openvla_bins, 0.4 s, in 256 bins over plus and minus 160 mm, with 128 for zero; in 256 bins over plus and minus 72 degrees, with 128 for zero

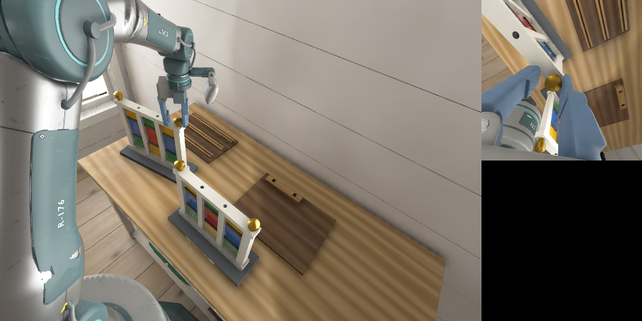R -189 -126 751, -11 67 74, 98 -2 17, 38. Base. Camera 1500, 11 -67 -73

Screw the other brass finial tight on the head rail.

129 122 132 134 94 90 106 128 128 128
